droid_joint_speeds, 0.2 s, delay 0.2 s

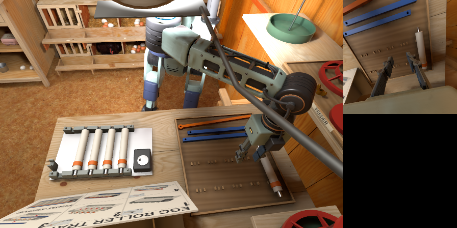R joints -4 85 87 70 -85 89 51, 517 382 93, 0 0 -100, -39 92 0, 46. Torso joints 431. Base. Camera 871 215 662, -60 -15 -78, -29 96 4

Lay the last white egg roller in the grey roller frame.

[-0.42, 0.07, -0.01, -0.51, -0.04, 0.02, -0.11, 0.67, -0.005, 0.000, 0.000, 0.00]
